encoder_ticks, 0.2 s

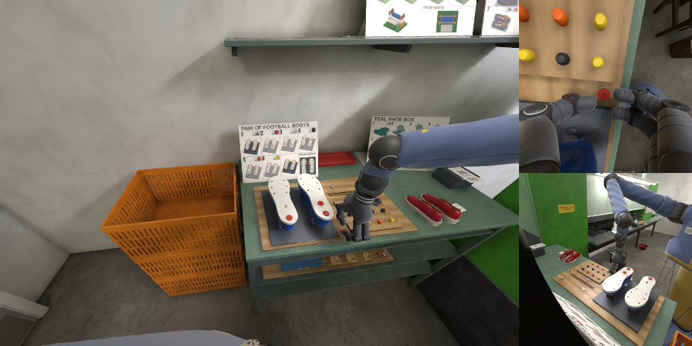R joints 114 32 -125 124 -62 5 -34, 615 -144 37, 0 0 -100, -86 -52 0, 23, tips 0 -25 158, 15 21 159, -15 20 160. Torso joints 663. Base. Camera 136 26 639, 72 29 -64, 37 -93 0
3344,2416,627,3462,1347,2106,1660,23,0,-25,158,15,21,159,-15,20,160,663,0,0,2048

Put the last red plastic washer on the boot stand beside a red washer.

3344,2416,627,3462,1347,2106,1660,20,0,-22,159,15,21,159,-15,21,160,663,0,0,2048
